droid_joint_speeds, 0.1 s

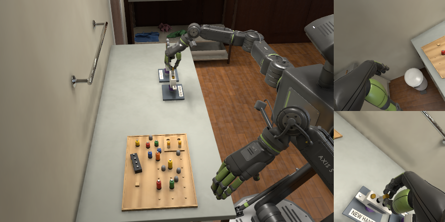R joints 96 104 -88 79 96 -61 -15, 350 -680 177, 1 -2 -100, 98 -20 2, 4, tips 14 36 124, 25 57 125, 6 54 125, -10 43 56, -22 42 51. L joints 99 54 -61 114 77 -101 55, 456 223 336, 0 0 -100, -100 0 0, 96, tips 15 12 123, 21 -106 124, 4 -106 125, -13 -107 122, -28 -104 102. Torso joints 341. Base. Camera 758 646 949, -21 -76 -61, -96 28 -1

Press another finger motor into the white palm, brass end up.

[-0.02, -0.01, -0.06, -0.02, 0.03, 0.07, -0.02, 1.00, 0.000, 0.000, 0.000, 0.000, 0.000, 0.000, 0.000, 0.000, 0.000, 0.000, 0.000, 0.000, 0.000, 0.000, 0.000, 0.00, 0.00, 0.00, 0.00, 0.00, 0.00, 0.00, 0.00, 0.000, 0.000, 0.000, 0.000, 0.000, 0.000, 0.000, 0.000, 0.000, 0.000, 0.000, 0.000, 0.000, 0.000, 0.000, 0.000, 0.000, 0.000, 0.00]
